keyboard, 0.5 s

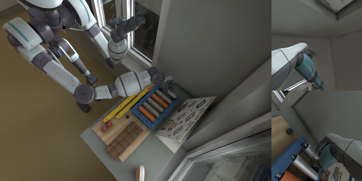R 271 1053 595, 30 87 -40, 70 8 71, 20, tips 21 38 153, 30 80 154, 5 77 154. L -42 488 658, -27 -73 -63, -95 30 5, 119, tips 21 14 152, 30 -130 154, 6 -130 154. Base. Camera 1937, 2 87 49, 100 -2 0

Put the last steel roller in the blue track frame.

R> a2 f18 w1 x15
